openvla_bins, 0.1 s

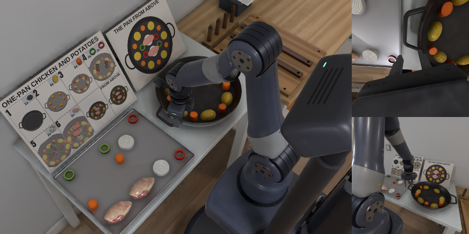R 11 5 1345, -1 56 83, 32 -79 53, 42. Base. Camera 2072, 1 -56 -83

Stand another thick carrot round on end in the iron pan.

111 136 123 128 128 128 97 128 128 128
